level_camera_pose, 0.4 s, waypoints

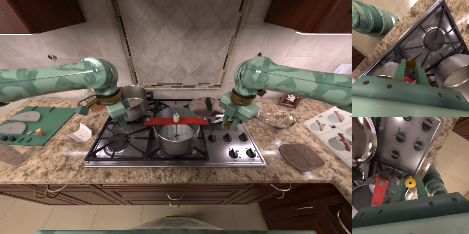R 208 351 306, 0 100 -1, 60 0 -80, 26. L -210 352 310, 0 100 0, -59 0 81, 24. Base. Head 0 45. Camera 595, 0 71 71, 100 0 0
R552588326500600499560500420026 L448588327500600500441500581024 B500500500 E500500

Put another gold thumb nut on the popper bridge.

R548588333500600500599500486000 L452588335501600500402501517000
